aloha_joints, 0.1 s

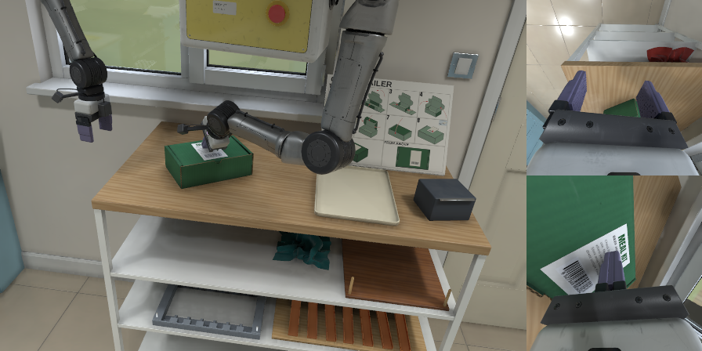R joints -12 -1 -69 97 -30 -56 -62, 175 190 91, 48 47 -74, 53 52 67, 0. L joints -48 99 -49 126 -14 -31 18, 31 480 137, 0 1 -100, 100 0 0, 80. Torso joints 699. Base. Camera -961 -282 659, 85 22 -48, 28 -96 6
[-0.838, 1.733, -0.851, 2.195, -0.250, -0.535, 0.323, 0.85, -0.205, -0.025, -1.204, 1.690, -0.525, -0.973, -1.076, 0.00, 0.699, 0.000, 0.000, 0.000]

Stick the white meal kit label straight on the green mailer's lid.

[-0.839, 1.733, -0.851, 2.195, -0.249, -0.535, 0.322, 0.85, -0.210, -0.017, -1.204, 1.675, -0.537, -0.950, -1.060, 0.00, 0.699, 0.000, 0.000, 0.000]
